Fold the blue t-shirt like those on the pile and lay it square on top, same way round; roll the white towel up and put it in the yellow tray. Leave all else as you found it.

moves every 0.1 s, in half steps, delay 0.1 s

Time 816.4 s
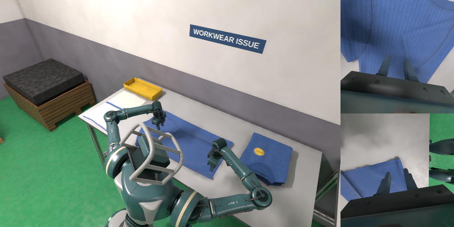C541 R563757418500600500442500418038e598714352 L478760503507599510557488581034e400714481

R499516499 L441508438492500506500
R499516499 L441508438492500506504
R500514500 L443508438493500504500
R500514500500500500504 L443508438493500504500
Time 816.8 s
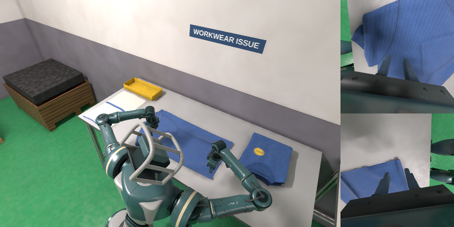C541 R563760418500600500442500418040e598715352 L467761491504600506557493582038e391716477

R499516499 L442508439492500506500
R500516497 L444508440493500504500
R500516497 L455512451494500503500
R499516499 L467516463497500503503
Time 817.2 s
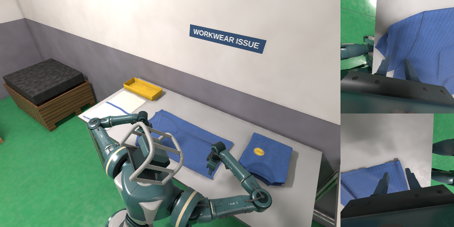C541 R563763418500600500442500418044e598717351 L453763477501600501557499582038e378720468

R497518500 L472520468
R499520499 L472520468500500500495
R499518499 L472518468
R499516499 L475516471
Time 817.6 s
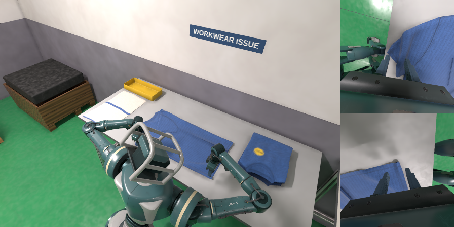C541 R562767418500600500442500418044e598719351 L447767470500600500558500582036e371722462

R500512500 L485510483
L494504494
hold
hold
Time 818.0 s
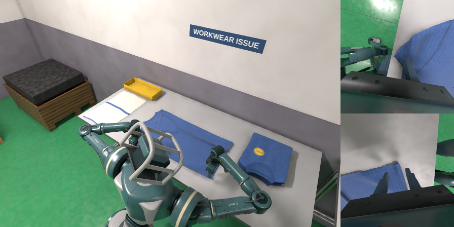C541 R562769418500600500442500418044e598719351 L444769467500600500558500582036e369723460

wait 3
L500500503
hold
L500500500
hold
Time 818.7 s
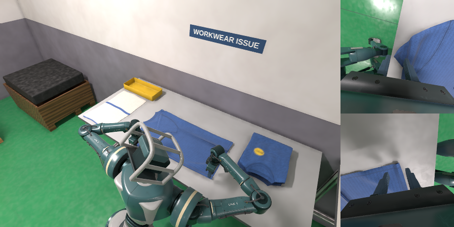C541 R562769418500600500442500418044e598719351 L444769467500600500558500582036e369723460

hold
R500518500 L501518501
R499536501 L501536501
R499544501 L501544501
R497542503 L501542501
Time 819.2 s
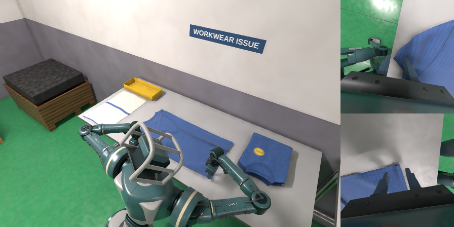C541 R562776418500600500442500418044e598722351 L444775467500600500557500582036e369723460

R499530501 L500530500
R500518500e500500500 L500518500
R500514500 L500514500
R500512500 L500512500
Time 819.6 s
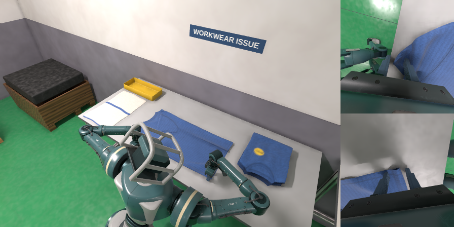C541 R562780418500600500442500418044e598723351 L444780467500600500558500582036e369724460

R499510499 L501508499
hold
hold
hold
R500508500497500503494 L500502500499502501495
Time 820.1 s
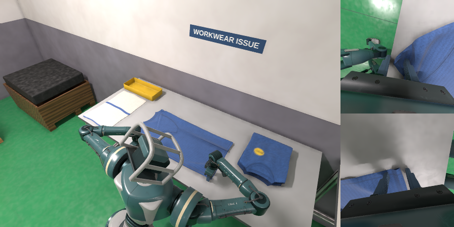C541 R562781418501600501442501418044e598723351 L445781467500600501557499582036e369724460

L501502501
hold
hold
R498508496499500501495 L500502500500500500496
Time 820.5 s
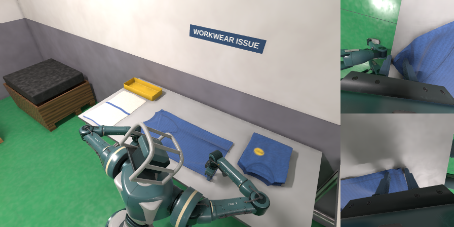C541 R562781419500600501442501418038e598723351 L445781467500600500558500581031e370724460

hold
R498506496497500503497 L500502500
hold
hold
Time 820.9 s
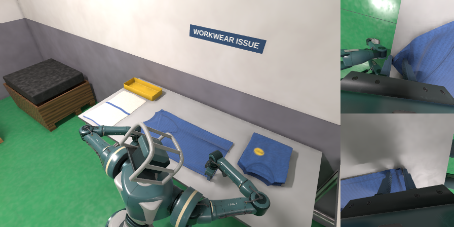C541 R562781418500600501442501418031e598723351 L445781467500600501558499581027e370724460

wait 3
R499506499497500500505
hold
R499506499499500501497
hold
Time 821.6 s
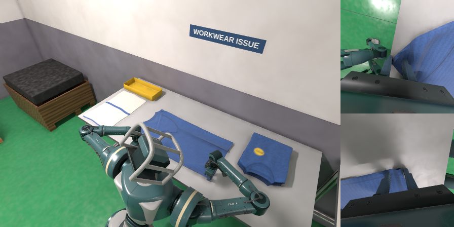C541 R562781418500600501442501418036e598723351 L445781467500600501558499581027e370724460

hold
R500506497
hold
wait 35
R499506499497500500494 L500502500499500501495
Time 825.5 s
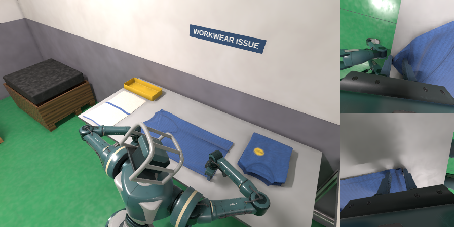C541 R562781418500600501442501418033e598723351 L445781467500600501558499581027e370724460

hold
hold
R500506497
R500506497499500501494 L500502500499500499495
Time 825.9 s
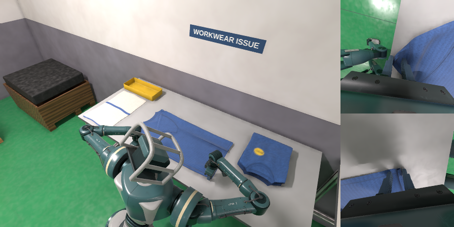C541 R562781418501600501442501418027e598723352 L445781467500600500558500581022e370724460

hold
hold
hold
R500506497499500501495 L499502499499500501496
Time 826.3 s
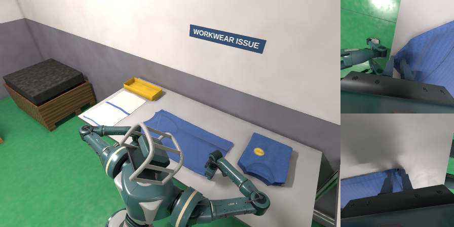C541 R562781418500600501442501418021e598723351 L445781467501600500558500581017e369724460

hold
hold
hold
R499506499499500501494 L500502500500500500496
hold
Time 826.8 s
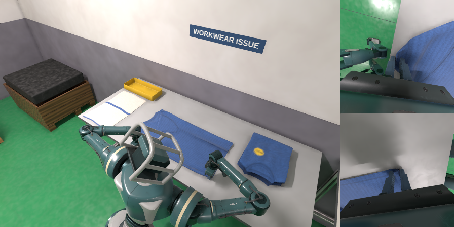C541 R562781418500600501443501418012e598723351 L445781467500600500558500581010e369724460

hold
hold
R500506497497500500496 L499502499499500501497
hold
